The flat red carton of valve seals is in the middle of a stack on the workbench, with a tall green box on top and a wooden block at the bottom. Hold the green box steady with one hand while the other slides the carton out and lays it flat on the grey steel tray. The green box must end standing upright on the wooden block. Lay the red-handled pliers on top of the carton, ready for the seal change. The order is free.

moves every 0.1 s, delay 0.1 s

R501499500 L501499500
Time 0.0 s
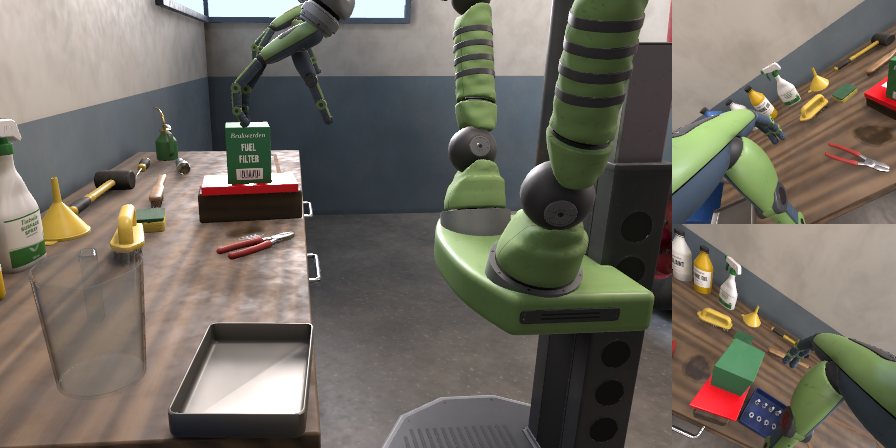C517 R471506601500600500400500493118t515472641i523610644m506610644e586461634 L478523488500600500600500507118t515527641i523390644m506390644e592461452

Lt500501499i500498499
Lt500507496i500491495m500495497
Lt500514492i500483489m500488493
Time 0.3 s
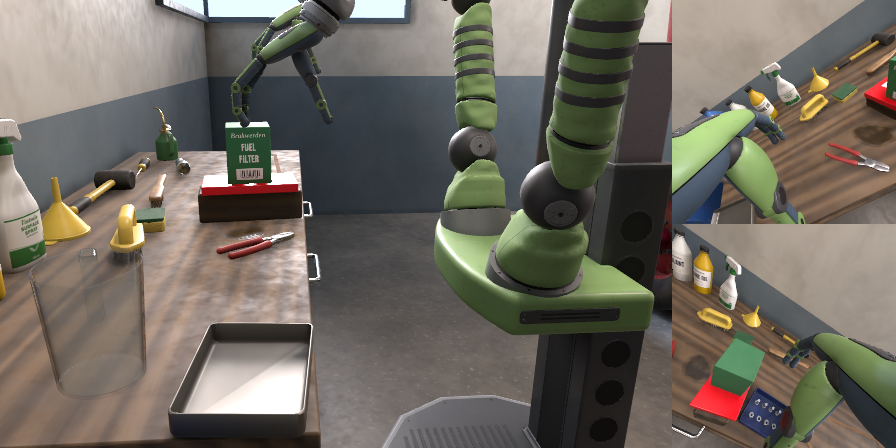C517 R471506601500600500400500493118t515472641i523610644m506610644e586461634 L478523488500600500600500507118t515528641i523389644m506390644e592461452

Lt500519486i500482487m500486490
Lt500516488m500485489
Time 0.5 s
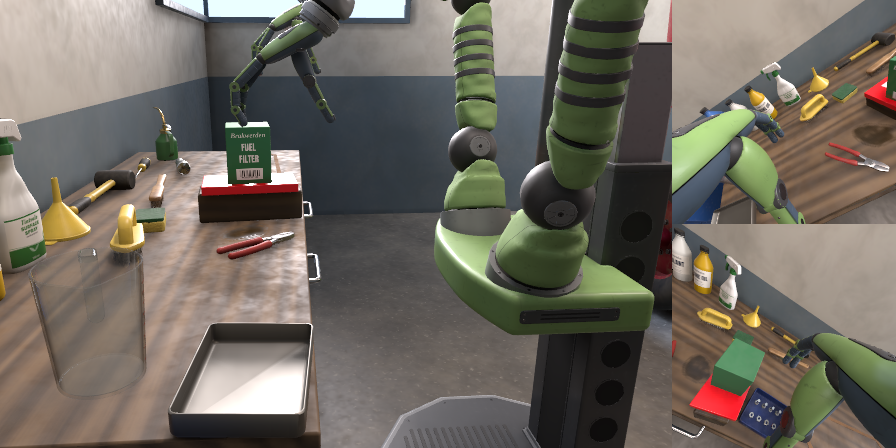C517 R471506601500600500400500493118t515472641i523610644m506610644e586461634 L478523488500600500600500507118t515534637i523382639m506385641e592461452

Li500491493m500490492
Lt500504496i500495496m500490493
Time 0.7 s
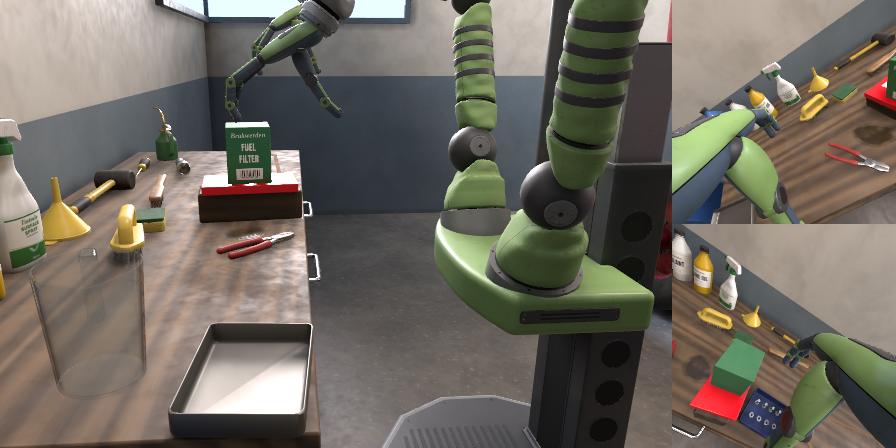C517 R471506601500600500400500493118t515472641i523610644m506610644e586461634 L478523488500600500600500507118t515547628i523371631m506375634e592461452

Lt500502497
Lt500501499i500501500m500499499
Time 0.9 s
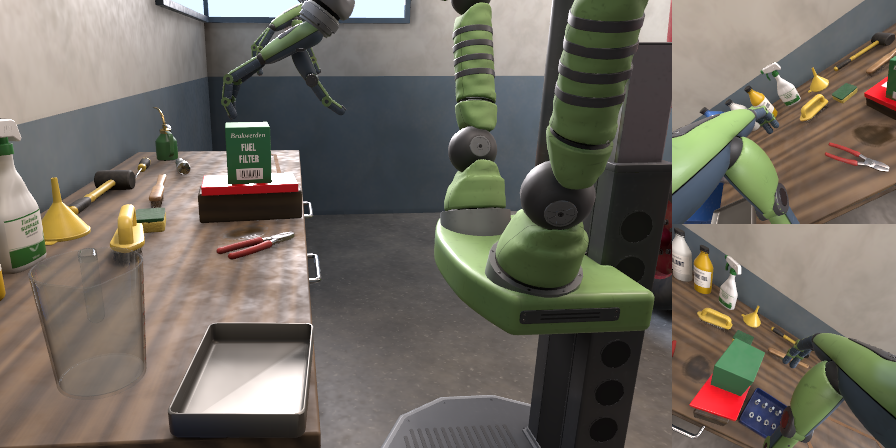C517 R471506601500600500400500493118t515472641i523610644m506610644e586461634 L478523488500600500600500507118t515549626i523367628m506369629e592461452

R501500499500498500500 L503501504500502501500t500496504i500505504m500505504
R499501497500495500500 L505503511499505501500
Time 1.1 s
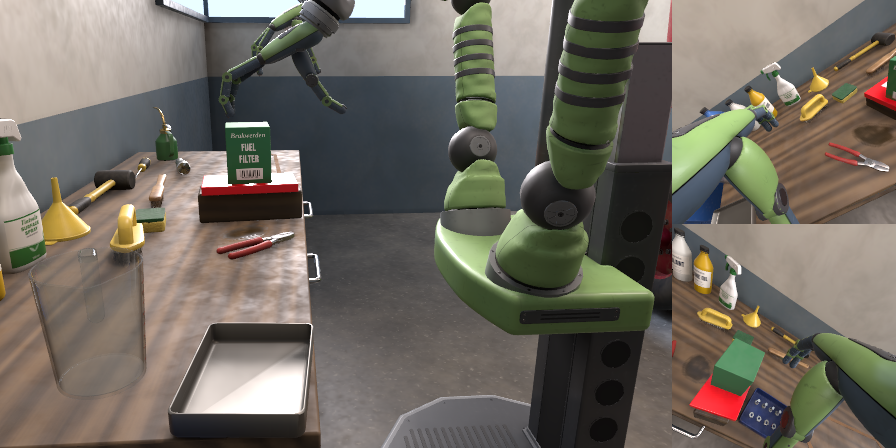C517 R471506601500600500400500493118t515472641i523610644m506610644e586461634 L478523488500600500600500507118t515551624i523366627m506366627e592461452

R496503495500489500500 L510507524497510502500t500496504i500504504m500504504
R493505492500483501500 L514511536496515503500t500499501i500501500m500500499
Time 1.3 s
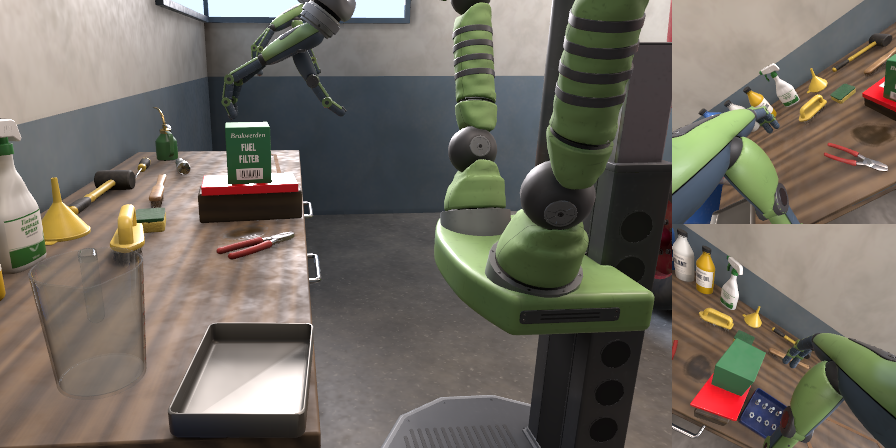C517 R471506600500600500400500491118t515472641i523610644m506610644e586461634 L478524489500600500600500505118t515548627i523370630m506370631e592461452

R491506490500479500500 L517515546495519504500t500494504i500505501m500502500
R490507489500477500500 L518517550495521505500t500501500i499500500m500501500
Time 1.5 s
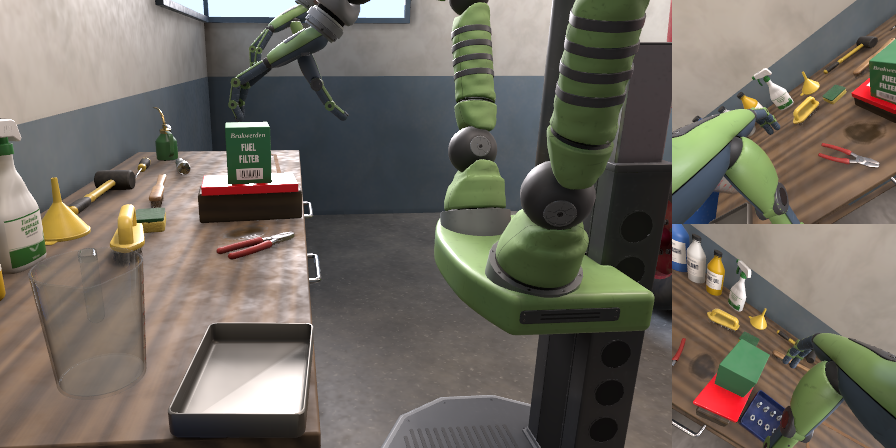C517 R469507599500600500402500483118t515472641i523610644m506610644e584461634 L480525494498600498600502497118t515546629i523371631m506372632e593461452

R490507489500476500500 L519518552495522505500t500498502i500503502m500503502
R489508489500476500500 L519518552495523505500t500502499i500498501m500500501
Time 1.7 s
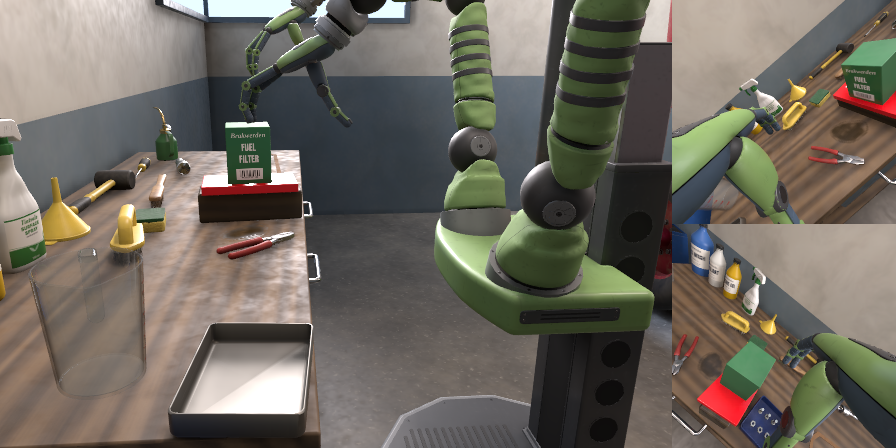C517 R468508597500600500405500470118t515472641i523610644m506610644e582461634 L483528502495600495599504485118t515544630i523374632m506373631e593461452

R490507489499476501500 L518517552495523505500
R490508489499476500500 L515517552494522505500
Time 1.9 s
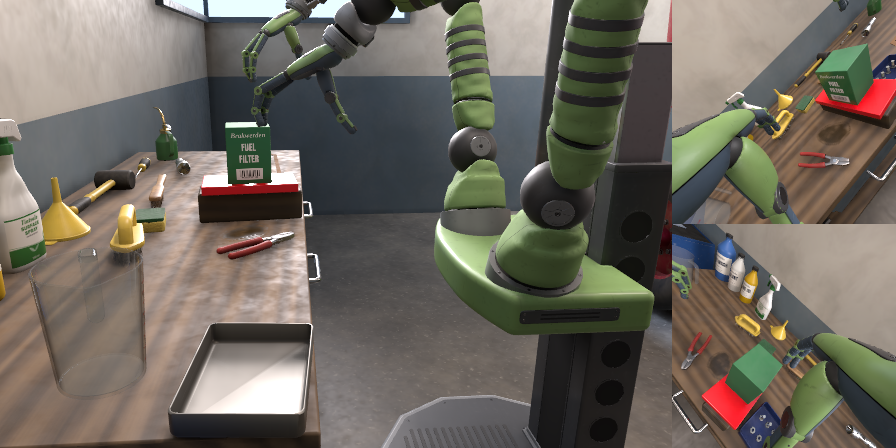C517 R466510596500600501410500456118t515472641i523610644m506610644e578461634 L486531511491599493596507472118t515545630i523374633m506374632e592461453

R490507489499476500500 L511518552495522505500m500499500
R489508489500476500500 L507518551495522504500
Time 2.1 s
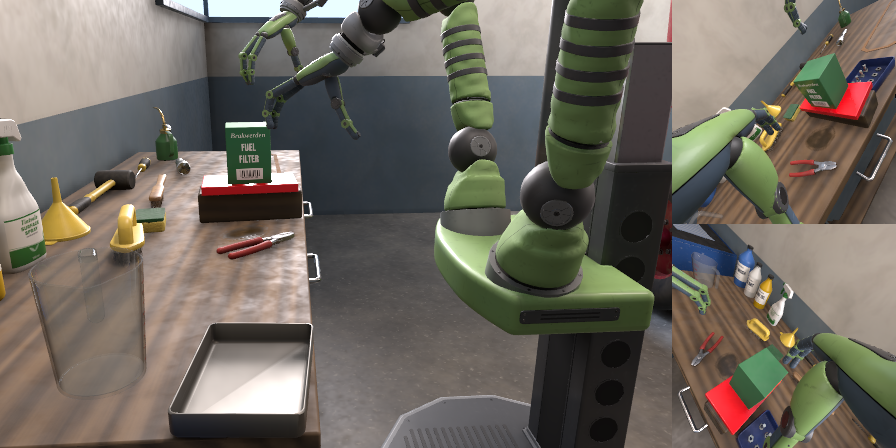C517 R464511594500600500417500444118t515472641i523610644m506610644e575462633 L488534520487599490591508459118t515545630i523372633m506373632e590460454

R489507488500476500500 L503518550495523504500
R490507488500476500500 L499518549495522505500
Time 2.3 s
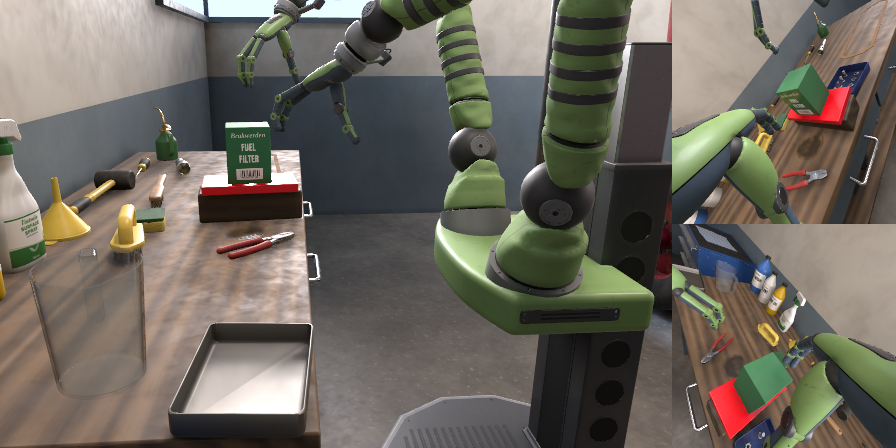C517 R462513592500600500426500433118t515472641i523610644m506610644e570462633 L489537528483598489585509448118t515545630i523372633m506372632e586460456

R490507488500476500500 L495517549495522505500
R490507488500476500500 L491518549495522505500
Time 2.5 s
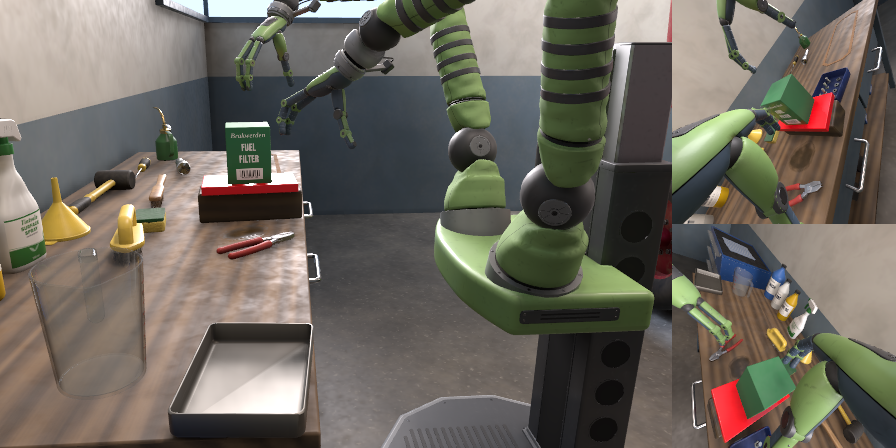C517 R460514590500600500436500423118t515472641i523610644m506610644e565463632 L489540537479597488577509436118t515545630i523372633m506372632e581460459

R490507489500476500500 L486518548495523505500
R490507489500477500500 L483518548495523505500
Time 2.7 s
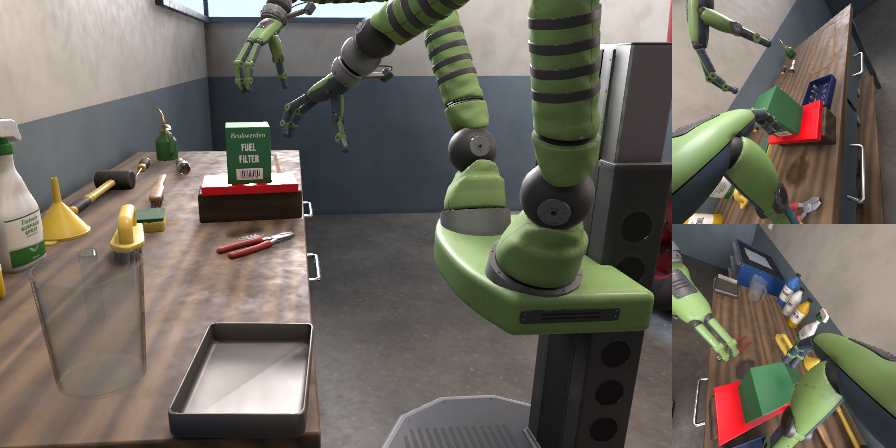C517 R458515588500600500447500415118t515472641i523610644m506610644e560464632 L487543545475596488568509427118t515545630i523372633m506372632e575460462

R490508489500477500500 L480517547495523505500
R490508488499476500500 L478517546495522505500
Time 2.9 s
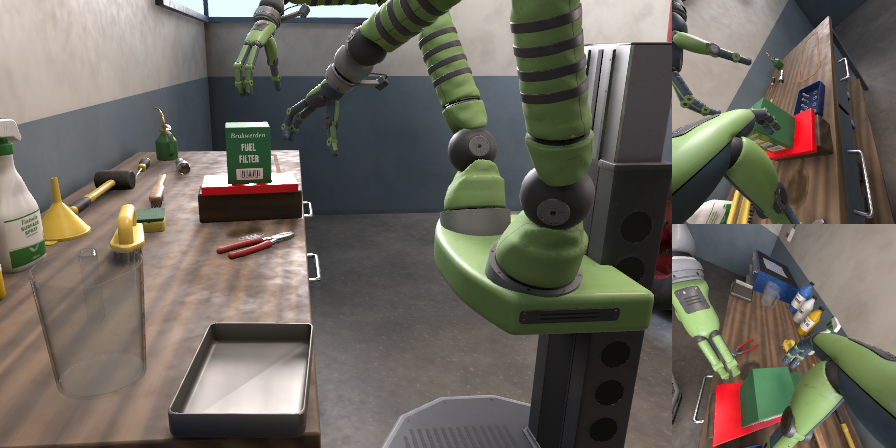C517 R456517586500600500460500408118t515472641i523610644m506610644e555465631 L484547553471595489557508418118t515545630i523372633m506372632e567461467

R491507488499476500500 L477518545495522505500
R491507489500476500500 L477518545495522505500
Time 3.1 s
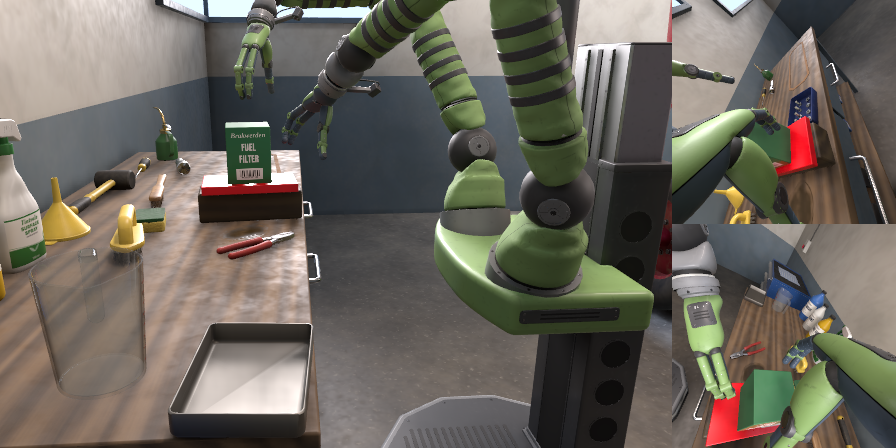C517 R454518584500600500473500404118t515472641i523610644m506610644e549467630 L480550561467594490545506411118t515545630i523372633m506372632e559463471

R492507490500476500500 L478518540496520505500
R493507491500476500500 L479519534496517504500
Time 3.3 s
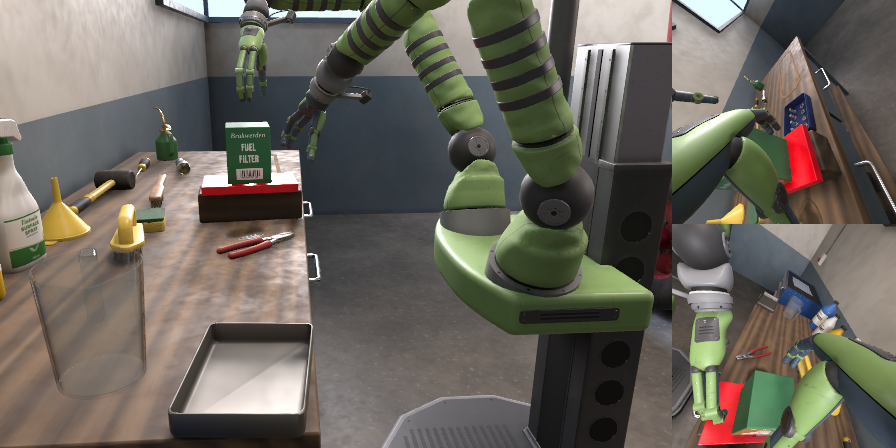C517 R452520583500600500487500401118t515472641i523610644m506610644e543470629 L476553569463592491533504406118t515545630i523372633m506372632e550466475

R493509491500478500500 L483520523498512503500
R492511490500482500500 L486521513
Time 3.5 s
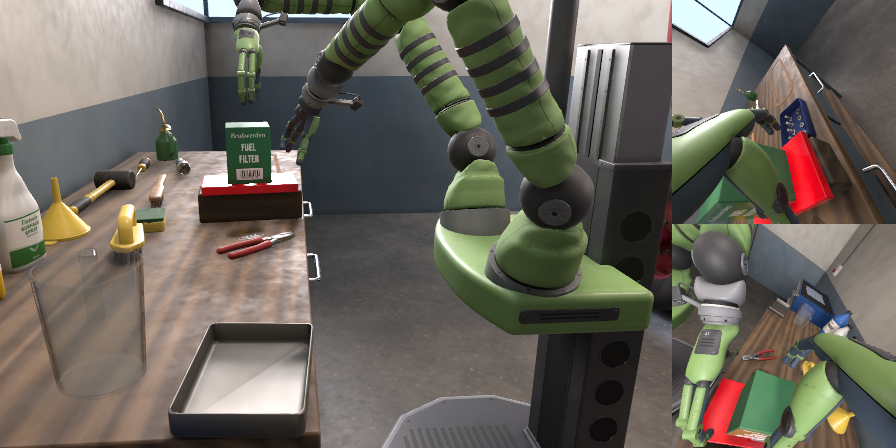C517 R451521581500600500501500400118t515472641i523610644m506610644e538472628 L472556576460591493523503403118t515545630i523372633m506372632e543470478

R493516490500487500500 L491517504
R496520493
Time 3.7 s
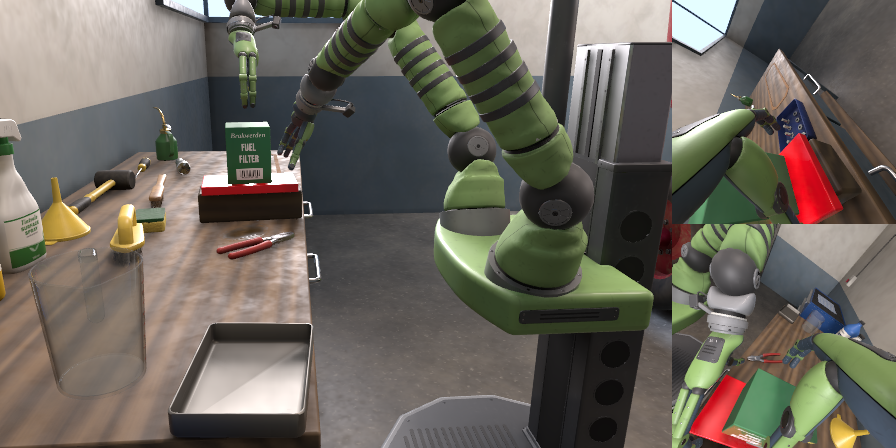C517 R449523580500600500513500401118t515472641i523610644m506610644e533475627 L469560579458591494518502402118t515545630i523372633m506372632e538473480

R499518496 L500503499500500500500
hold
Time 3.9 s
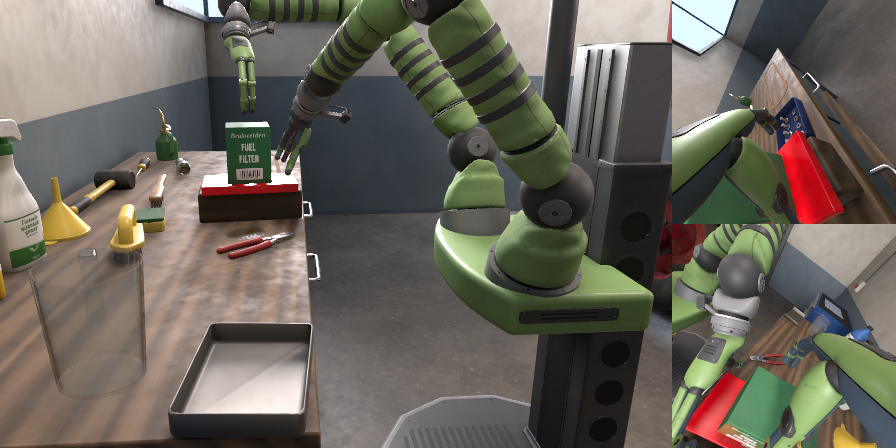C517 R448526578500600500519500402118t515472641i523610644m506610644e530477626 L467562579458591495517502402118t515545630i523372633m506372632e537474481

hold
hold
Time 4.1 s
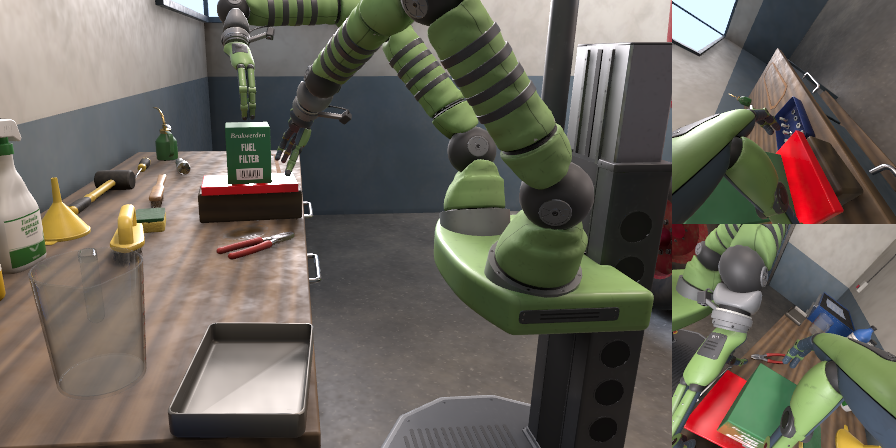C517 R448529578500600500519500402118t515472641i523610644m506610644e530477626 L468562579458591494517502401118t515545630i523372633m506372632e537474481

hold
hold
hold
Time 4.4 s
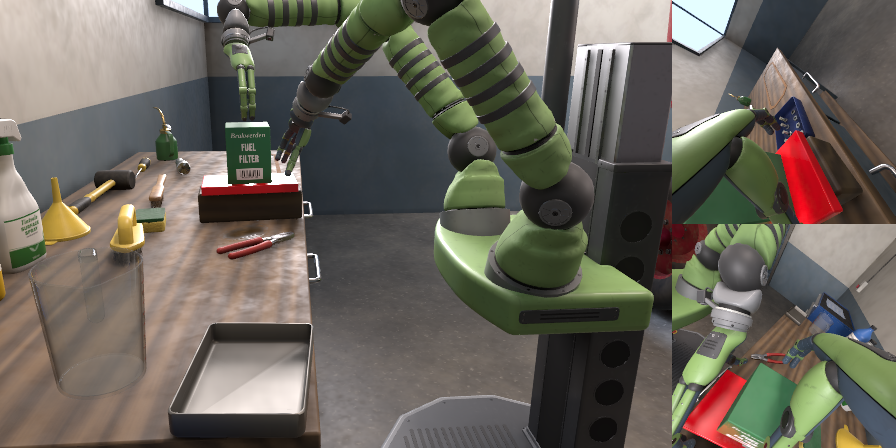C517 R448529578500600500519500402118t515472641i523610644m506610644e530477626 L468562579458591494517502401118t515545630i523372633m506372632e537474481

L501498499
R502498499
L502498499
hold
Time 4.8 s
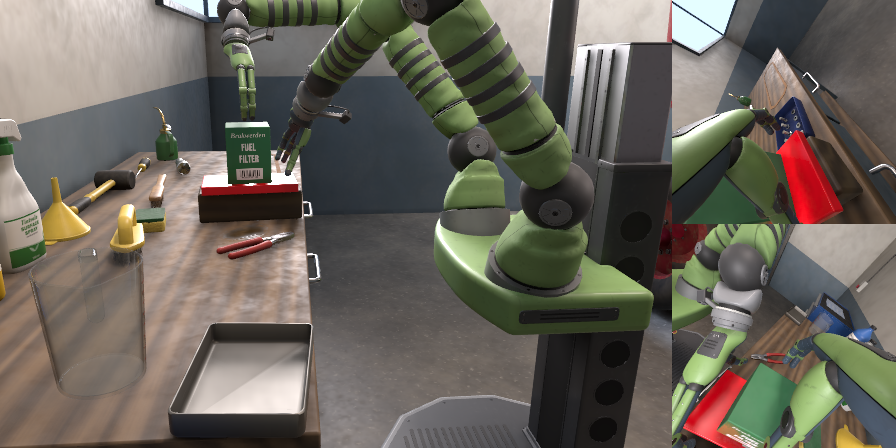C517 R448529578500600500519500402118t515472641i523610644m506610644e530477626 L468562579458591494517502401118t515545630i523372633m506372632e537474481

hold
hold
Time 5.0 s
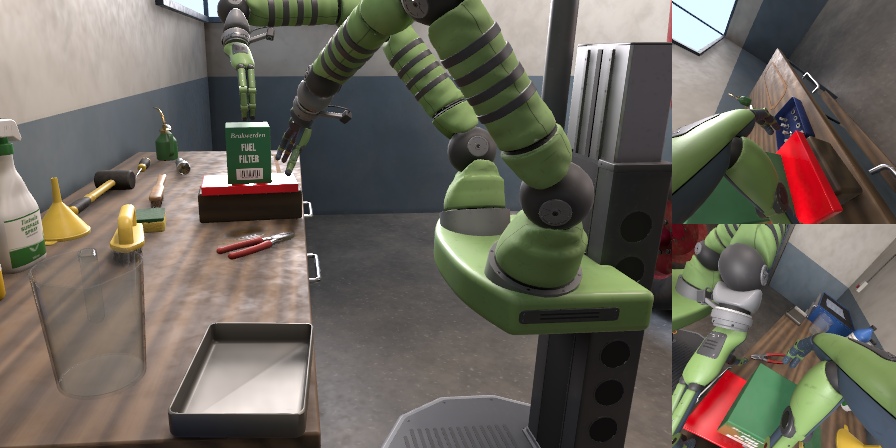C517 R448529578500600500519500402118t515472641i523610644m506610644e530477626 L468562579458591494517502401118t515545630i523372633m506372632e537474481

R501506499 L498504500
R501513500 L495510500
R500521500 L492517499
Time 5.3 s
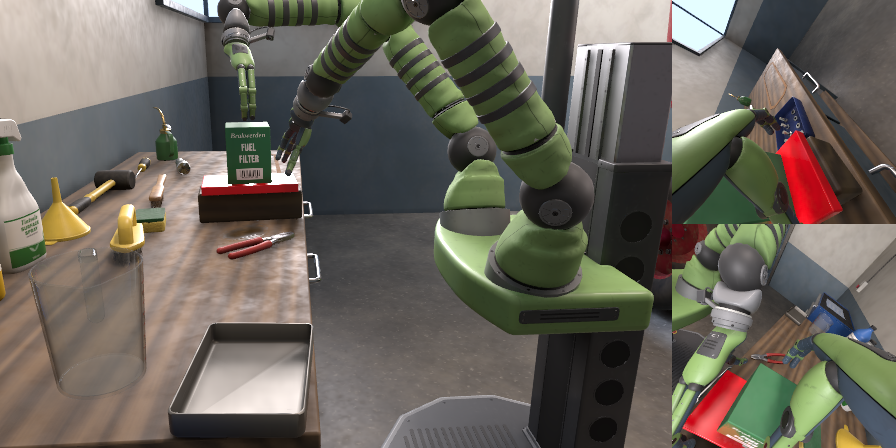C517 R448529578500600500519500402118t515472641i523610644m506610644e530477626 L468562579458591494517502401118t515545630i523372633m506372632e537474481

R500523500 L491519499
R500522500 L492518498
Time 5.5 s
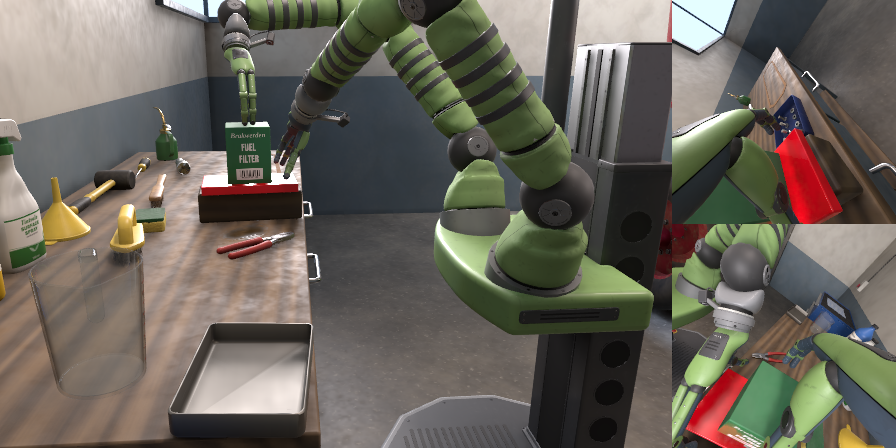C517 R448532578500600500519500402118t515472641i523610644m506610644e530477627 L466565579458591494517502401118t515545630i523372633m506372632e535475482

R501518500 L494515498
R502511499 L497510498
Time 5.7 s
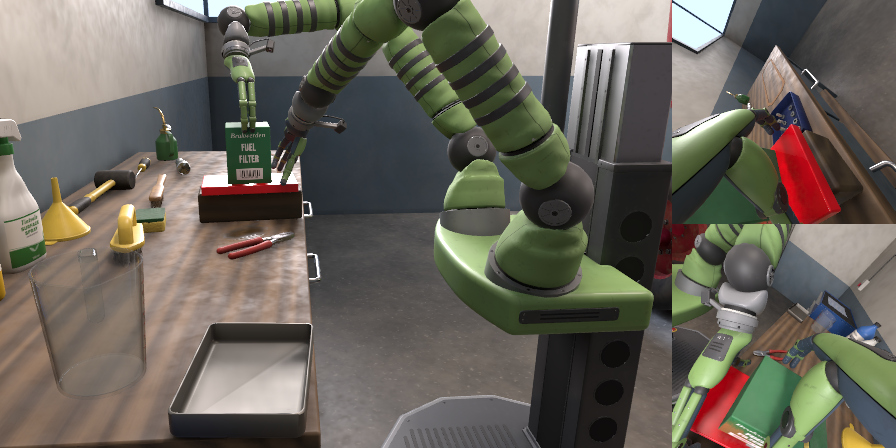C517 R447537578500600500519500402118t515472641i523610644m506610644e529477628 L465568579458591494517502401118t515545630i523372633m506372632e534476483

L499505499
hold
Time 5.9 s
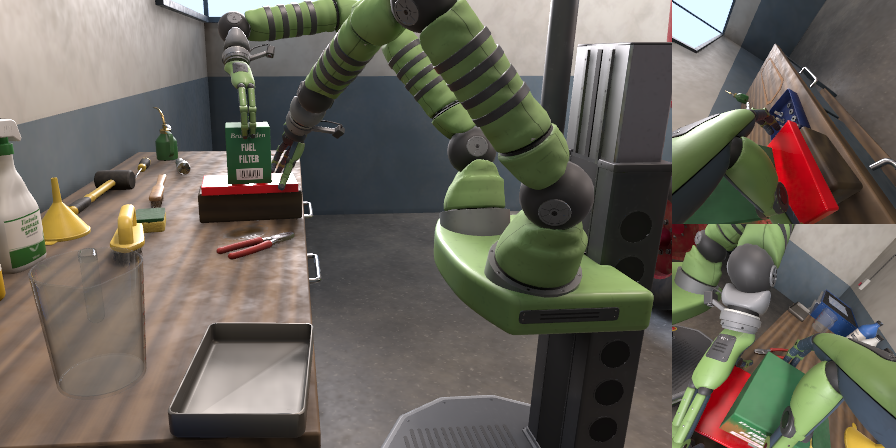C517 R447539578500600500519500402118t515472641i523610644m506610644e529478628 L464571579459591494517502401118t515545630i523372633m506372632e533476484

hold
hold
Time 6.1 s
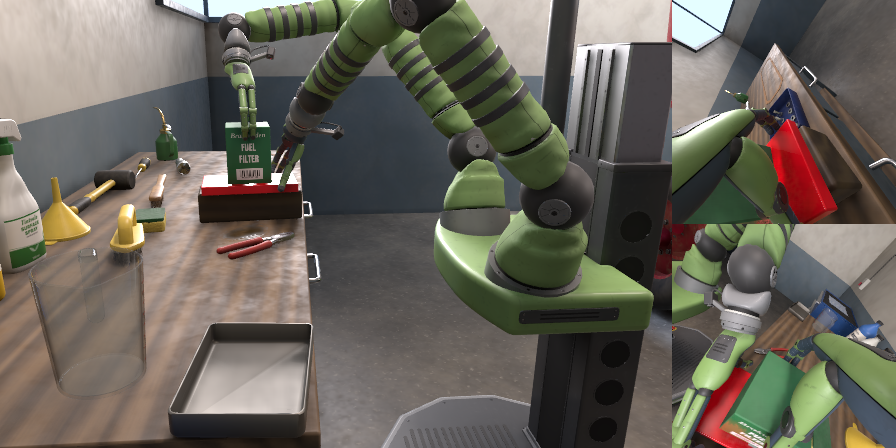C517 R448540578500600500519500402118t515472641i523610644m506610644e529478628 L463571579458591494517502401118t515545630i523372633m506372632e533476484

Rt500504502i500495500m500495500 Lt500495504i500506504m500505504
hold
Ri500495500m500495500 Li500506504m500505504
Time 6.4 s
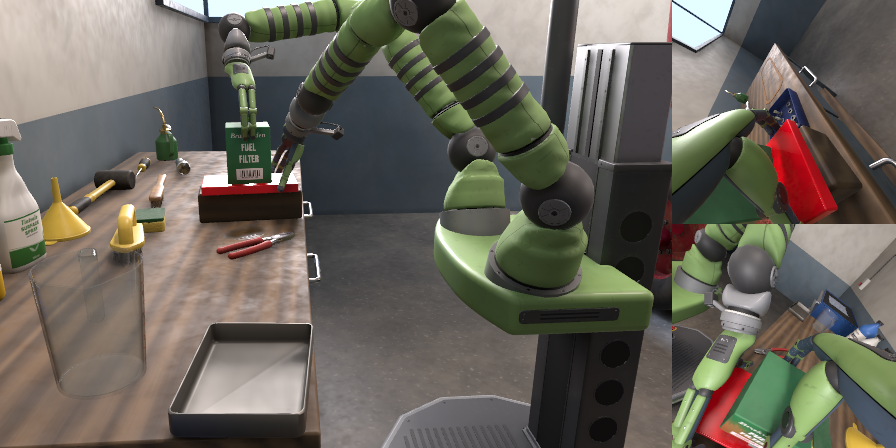C517 R448540578500600500519500402118t515474642i523608644m506608644e529478628 L463571579458591494517502401118t515543631i523375634m506374634e533476484

Rt500505501i500495500m500495500 Lt500497503i500505504m500505504
Rt500506501i500495500m500495500 Lt500497502i500505503m500505503
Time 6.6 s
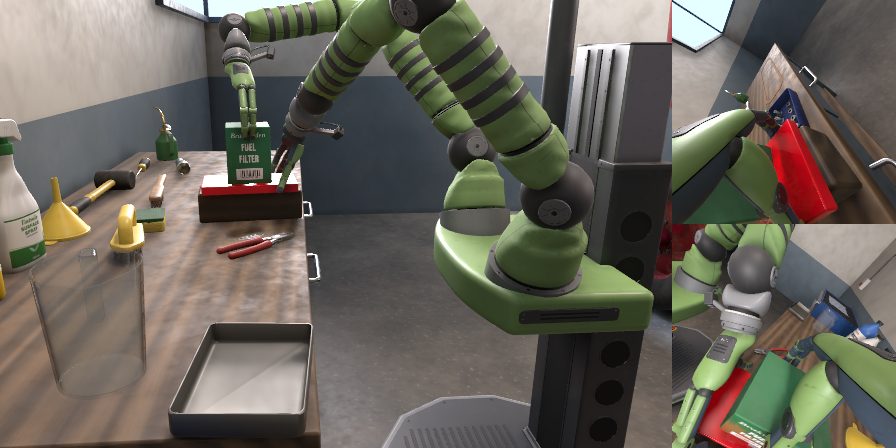C517 R448540578500600500519500402114t515476642i523605644m506605644e529478628 L463571579458591494517502401118t515541633i523378637m506377637e533476484

Rt500506500i500495500m500495500 Li500505503m500506503
Rt500504500i500495500m500495500 Lt500497501i500506503m500506503
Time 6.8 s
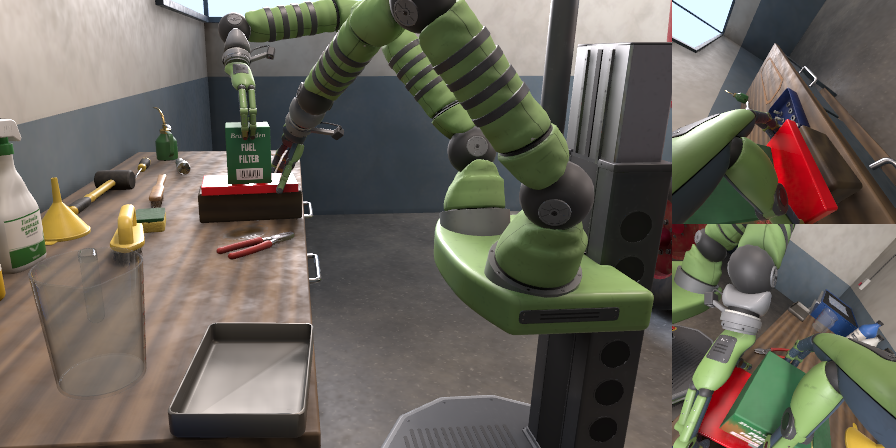C517 R448540578500600500519500402106t515481643i523601644m506602644e529478628 L463571579458591494517502401118t515538636i523381639m506381639e533476484

Rt500503500i500495500m500495500 Lt500498501i500505503m500505503
Rt499503502i500501500m500499500 Lt500498501i500499500m500499500
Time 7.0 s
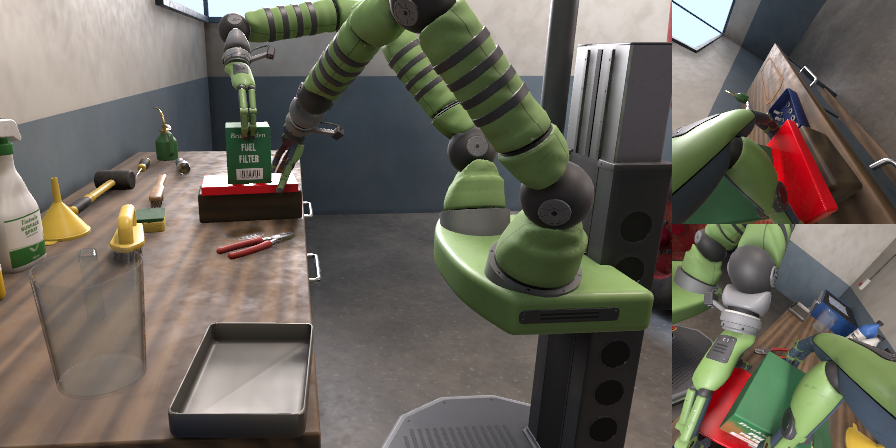C517 R448540578500600500519500402101t516484643i523600644m506600644e529478628 L463571579458591494517502401118t515536636i523383641m506383641e533476484

Rt500504500i500501500m500501500 Lt500498501i500499499m500499499
Rt500503500 Lt500497501
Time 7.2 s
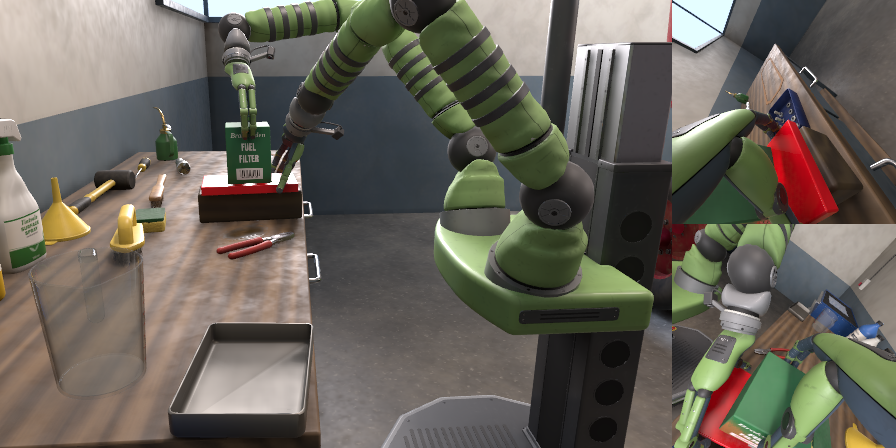C517 R448540578500600500519500402099t515485644i523600644m506599644e529478628 L463571579458591495517502401118t515536637i523383641m506383641e533476484

R501499500t500500501 Lt500497501
Rt500508502i500493501m500496500 Lt500495503
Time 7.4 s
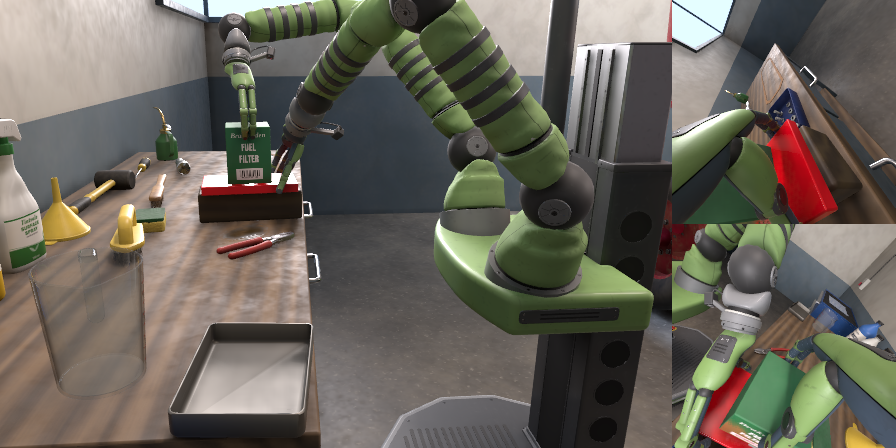C517 R448540578500600500519500402099t515487643i523601644m506600644e529478628 L463571579458591494517502401118t515533638i523382640m506382640e533476484

Rt500519503i499486501m500492500
Rt501529502i499480500m500489499
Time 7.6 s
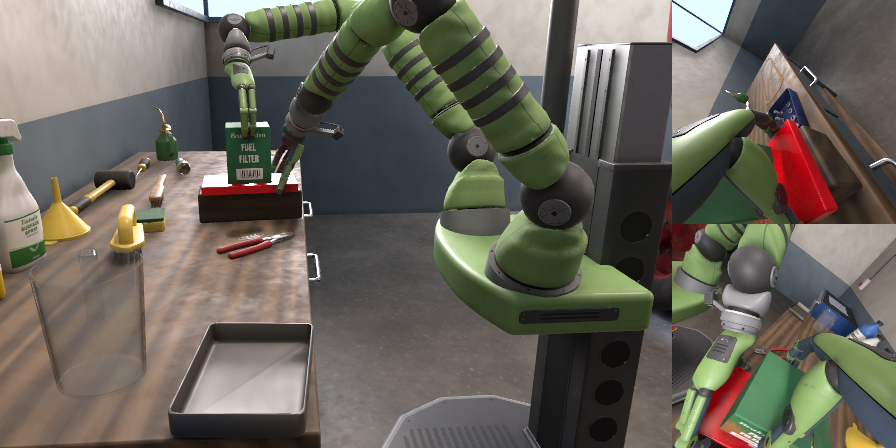C517 R448540578500600500519500402097t515488645i523599644m506600644e529478628 L463571579458591494517502401118t515531639i523382640m506382640e533476484

Lt500495502i500503501m500503500
Rt501526504 Lt500485505i500510503m500507501
R501499499 Lt500475507i499517503m500510501
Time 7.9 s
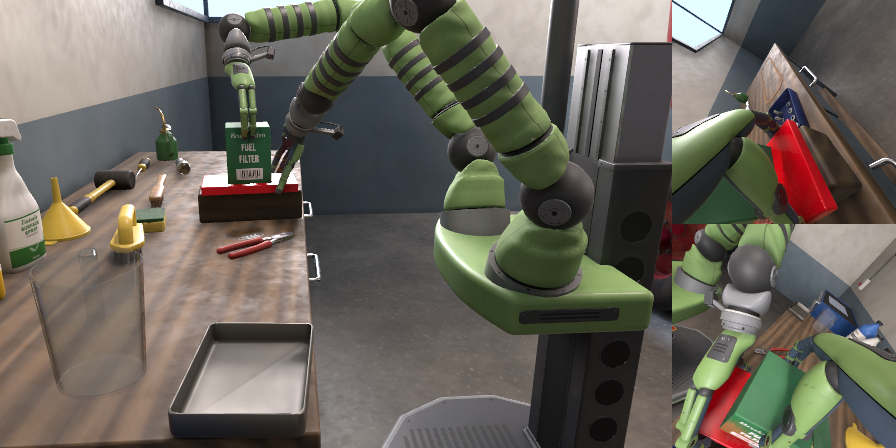C517 R448540578500600500519499402094t515489645i523599644m506599644e529478628 L463571579458591494517502402118t515531639i523382640m506382640e533476484

Rt501526503 Lt500473507i499519503m500511501
Lm500511501
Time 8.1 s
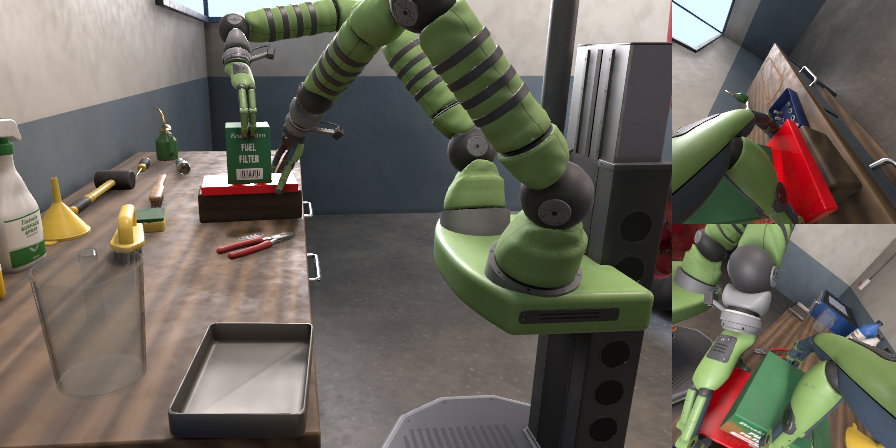C517 R448540578500600500519500402095t515489645i523599644m506599644e529478628 L463571579458591494517502402118t515527641i523384640m506383640e533476484

hold
Lt500479506i499518503
hold
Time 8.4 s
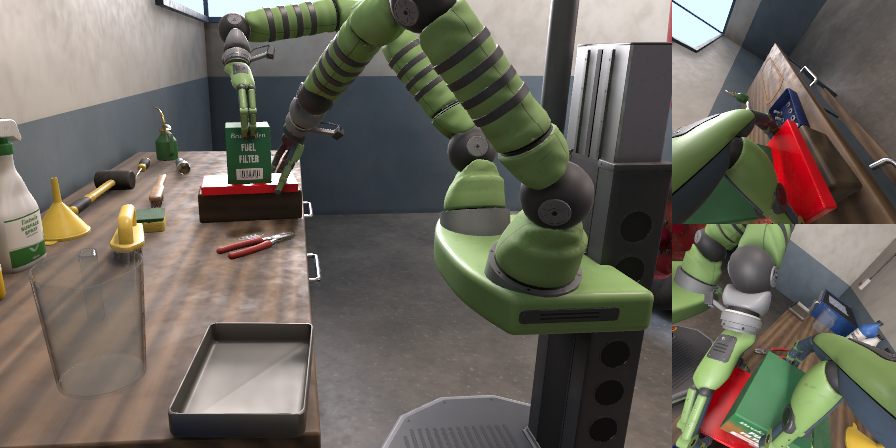C517 R447540578500600500519500402095t515489645i523599644m506599644e529478628 L463571579458591494517502402118t515526641i523385640m506384640e533476484

hold
R501496499
R501492499
R501490499
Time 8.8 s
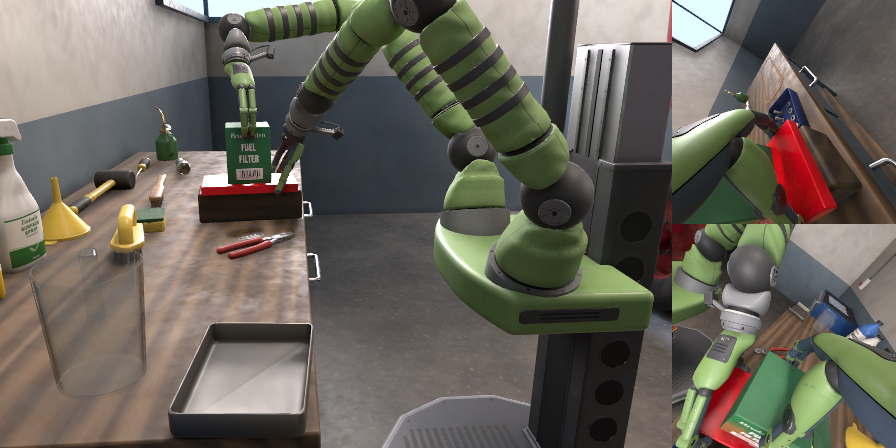C517 R447539578500600500519500402095t515489645i523599644m506599644e529478628 L463571579458591494517502402118t515526641i523385640m506384640e533476484

R501489499 L502499500
R501491499 L506498500
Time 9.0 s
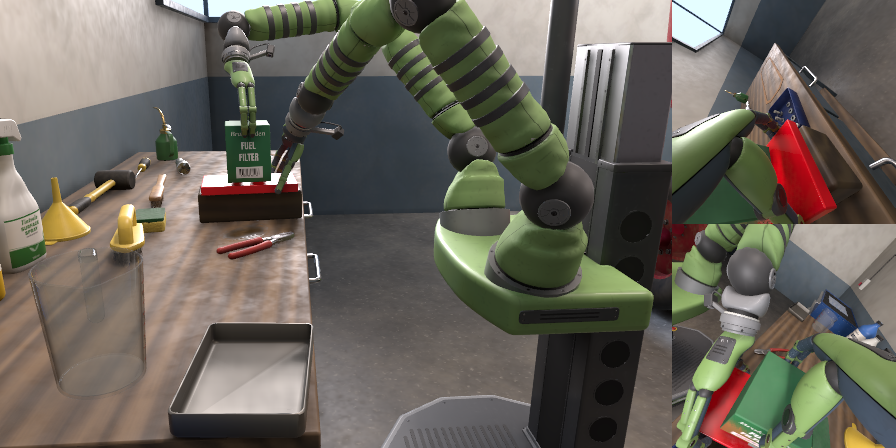C517 R447538578500600500519500402095t515489645i523599644m506599643e529478628 L463571579458591494517502402118t515526641i523385640m506384640e533476484

R501493499 L512498501
L522497503
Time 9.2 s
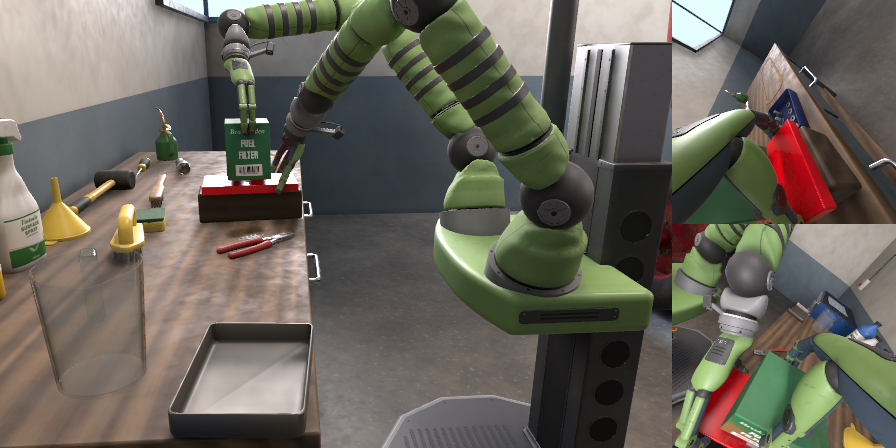C517 R447537578500600500519500402095t515489645i523599644m506599643e529478628 L464571579459591494517502402118t514526641i523385640m506384640e533476484

L531497504t502478506
L539498501
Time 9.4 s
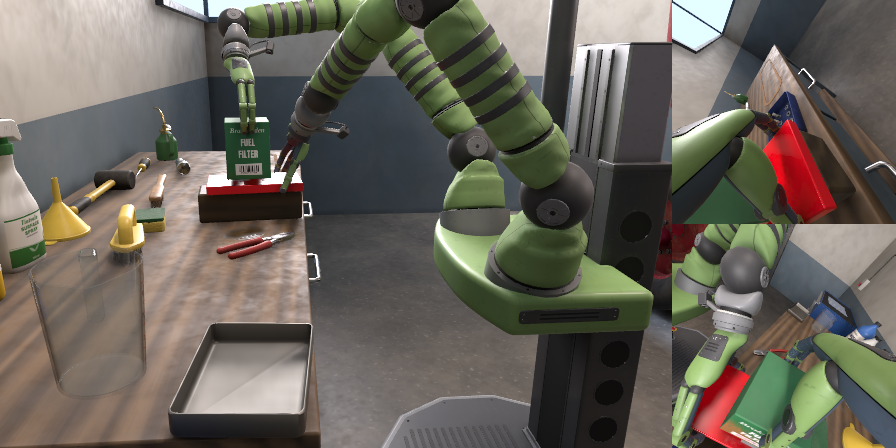C517 R447537578500600500519500402095t515489645i523599644m506599643e529477628 L468571580458591494517502401118t514526641i523385640m506384640e535475485

L543498494
L538498478
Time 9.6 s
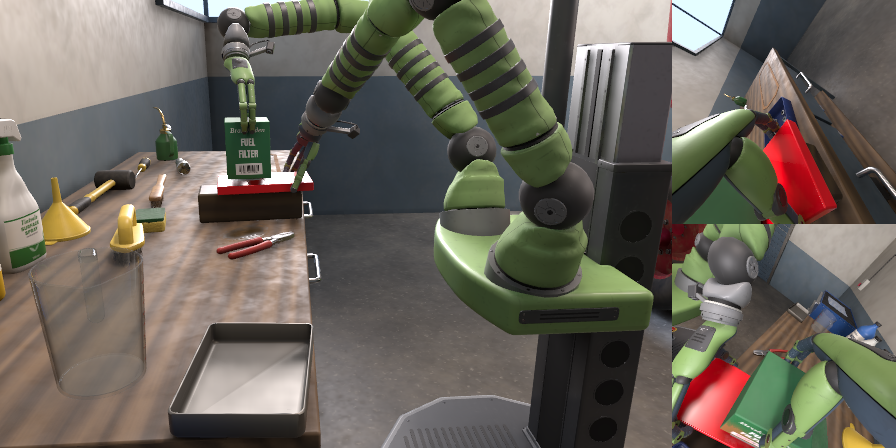C517 R447537578500600500519500402095t515489645i523599644m506599643e529477628 L474571580458591494517502401118t515526641i523385640m506384640e540472487

L530499462
L520499450
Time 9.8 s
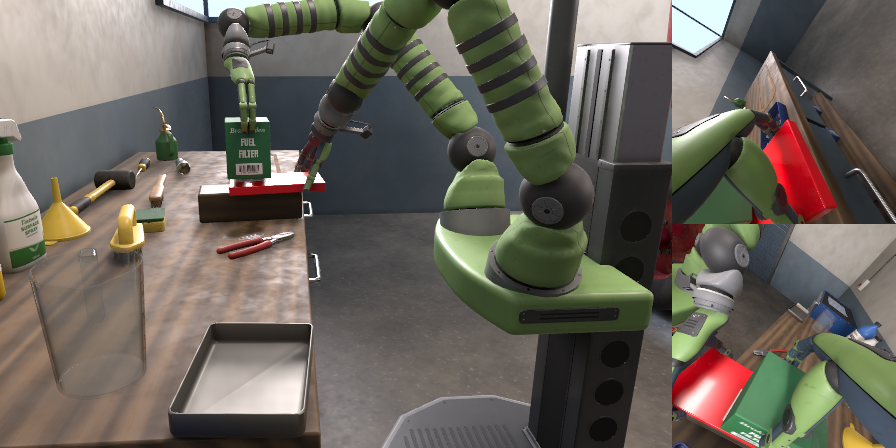C517 R447537578500600500519500402095t515489645i523599644m506599643e529477628 L480570576458591494517502401118t515526641i523385640m506384640e547468487

L516500446
Rt502525503m500489500 L514499447
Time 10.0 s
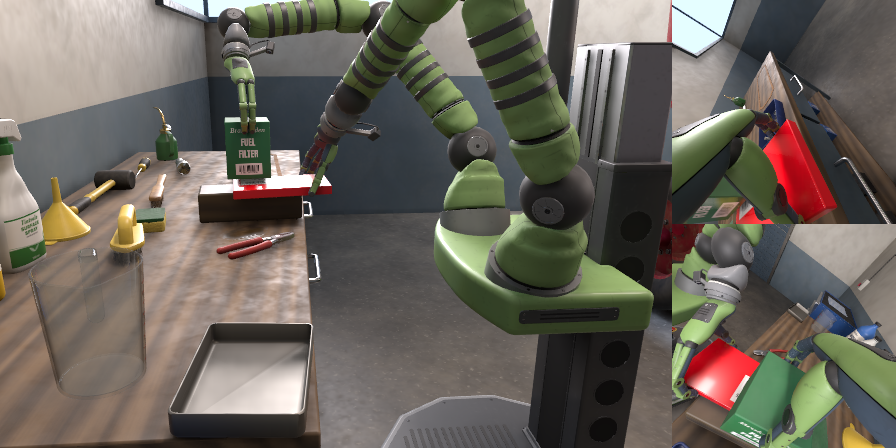C517 R447537578500600500519500402095t515489645i523599644m506599643e529478628 L483570568458591495517502401118t515526641i523385640m506384640e552465482

L513500451
L510500461
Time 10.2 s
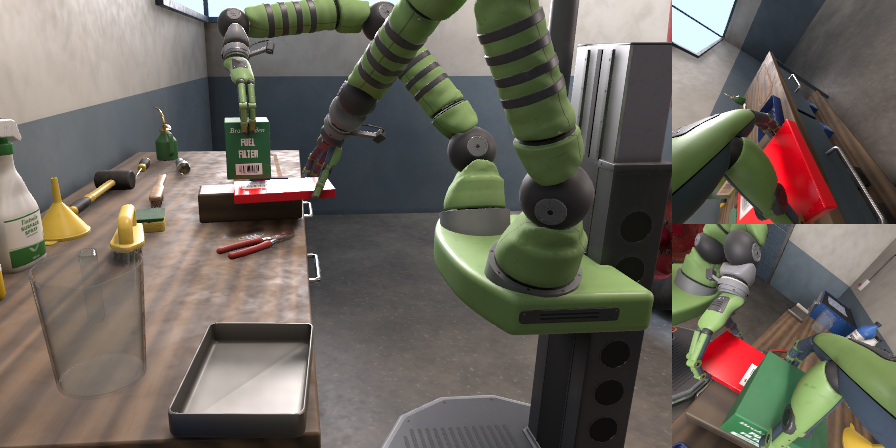C517 R447537578500600500519500402095t515489646i523599644m506599644e529478628 L486570559458591495517502401118t515526641i523385640m506384640e555464475

L508500473
L505500485t501479506m499511502
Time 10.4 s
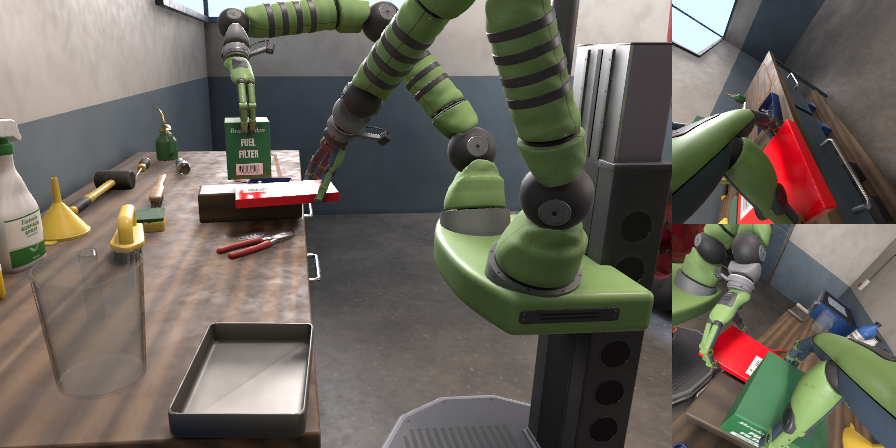C517 R447537578500600500519500402095t515489646i523599644m506599644e529478628 L487570552458591495517502401118t515526641i523385640m506384640e558464469

hold
hold
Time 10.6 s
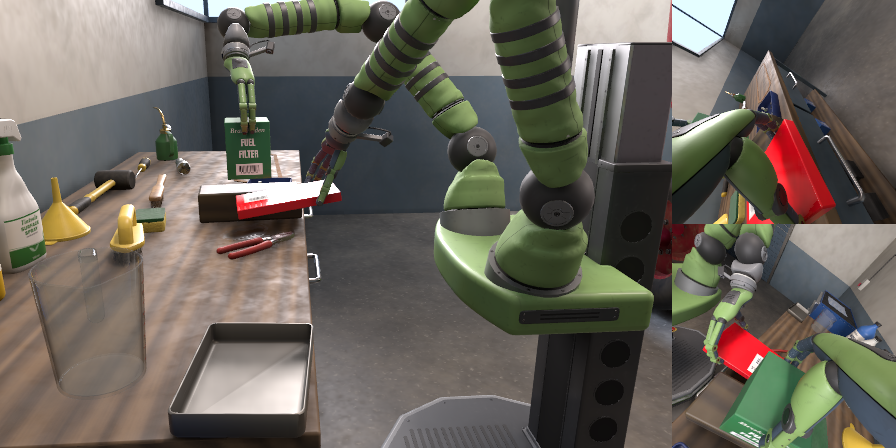C517 R447537578500600500519500402095t515489646i523599644m506599644e529478628 L488570550458591495517502401118t516526641i523385640m506385641e559464466

hold
hold
